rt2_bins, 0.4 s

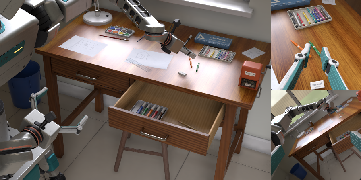R 498 -97 1007, -4 100 -7, 91 1 -41, 144. L 666 682 836, 44 65 -62, 82 -57 -1, 26. Camera 1147 -1016 1823, -33 75 -57, 91 42 2

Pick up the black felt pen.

0 128 128 128 128 128 128 0 101 190 127 129 125 184 210
